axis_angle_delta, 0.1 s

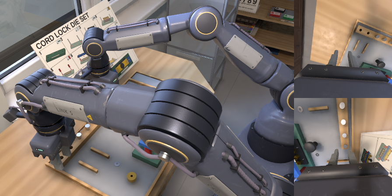R 611 11 96, 0 0 -100, 100 -1 0, 29. L 530 293 161, 0 0 -100, 24 -97 0, 32. Base. Camera 147 561 740, 35 -65 -67, -88 -47 0

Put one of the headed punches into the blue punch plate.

right position: 0.9 0.2 -1.7; rotation: 0.04 -1.00 -0.02 0.5
left position: 0.0 0.0 0.0; rotation: -0.83 0.55 -0.09 0.1
base: 0.0 0.0 0.0
